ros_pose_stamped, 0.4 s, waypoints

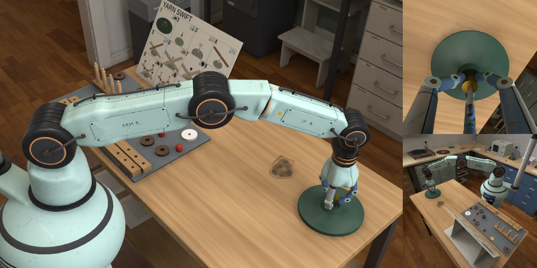R 413 -561 46, -1 0 -100, -47 -88 0, 21, tips 0 -18 145, 17 10 146, -16 9 145. Base. Camera -504 -771 1039, 62 44 -65, 57 -82 -1
pose: {position: {x: 0.4127, y: -0.5605, z: 0.0464}, orientation: {x: 0.970, y: -0.242, z: -0.003, w: 0.000}}
gripper: {position: 0.0211}
thumb: {thumb_x: 0.0000, thumb_y: -0.0184, thumb_z: 0.1450}
index: {index_x: 0.0165, index_y: 0.0098, index_z: 0.1457}
middle: {middle_x: -0.0156, middle_y: 0.0091, middle_z: 0.1452}
base: {forward: 0.0000, left: 0.0000, turn_left: 0.000}

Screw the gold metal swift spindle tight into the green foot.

pose: {position: {x: 0.4052, y: -0.5475, z: 0.0532}, orientation: {x: 0.970, y: -0.241, z: -0.003, w: 0.000}}
gripper: {position: 0.0064}
thumb: {thumb_x: 0.0000, thumb_y: 0.0065, thumb_z: 0.1301}
index: {index_x: -0.0158, index_y: -0.0099, index_z: 0.1196}
middle: {middle_x: 0.0153, middle_y: -0.0088, middle_z: 0.1209}
base: {forward: 0.0000, left: -0.0001, turn_left: 0.000}
